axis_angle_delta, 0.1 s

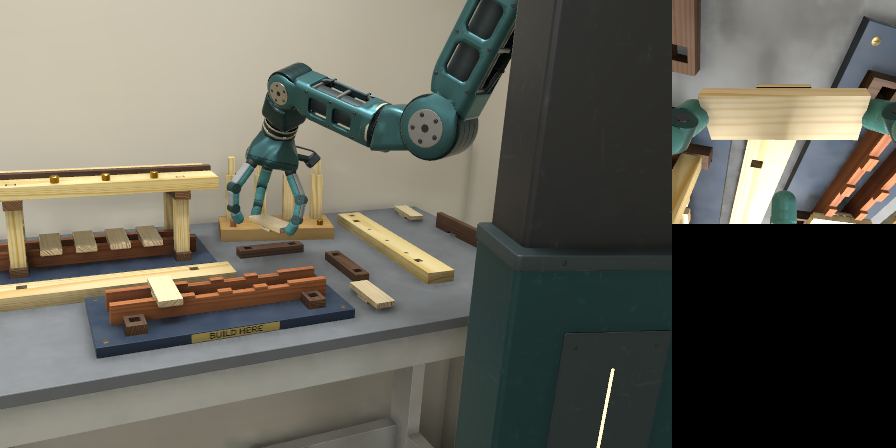R 388 339 106, -13 21 -97, -99 -4 13, 93, tips 0 -62 152, 54 31 152, -35 20 151. Base. Camera -707 375 425, 95 -15 -28, -14 -99 5

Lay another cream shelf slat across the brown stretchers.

position: -0.5 0.1 0.2; rotation: -0.16 -0.99 -0.01 0.4; gripper: 7.8; thumb: -0.1 1.1 0.0; index: -1.2 -1.4 0.0; middle: 0.0 0.0 0.0
base: -5.1 -0.1 2.4
